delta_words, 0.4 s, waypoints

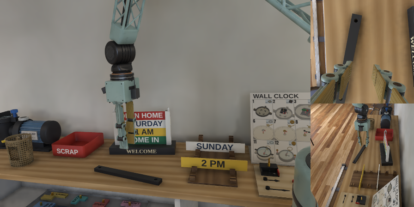R -128 332 944, 0 100 1, 41 -1 91, 46. Camera 463, -1 20 98, 100 5 0

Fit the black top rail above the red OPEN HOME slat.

R left 9 down 75 near 45 cw 4
